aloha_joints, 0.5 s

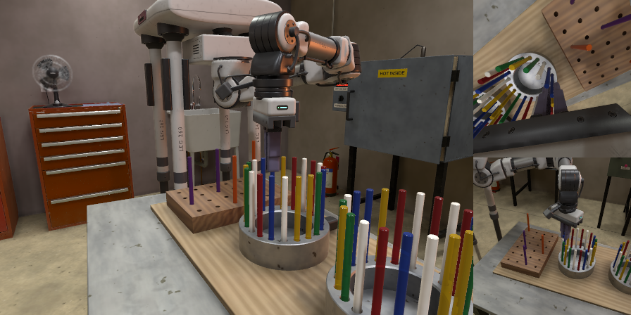R joints -32 101 84 99 78 94 39, 721 -166 141, 0 0 -100, -95 30 0, 7. Torso joints 627. Base. Camera 1190 -480 289, -86 45 -23, 46 89 -2
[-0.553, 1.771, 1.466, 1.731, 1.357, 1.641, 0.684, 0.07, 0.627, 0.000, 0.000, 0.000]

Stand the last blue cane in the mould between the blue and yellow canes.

[-0.553, 1.771, 1.467, 1.731, 1.357, 1.640, 0.684, 0.20, 0.627, 0.000, 0.000, 0.000]
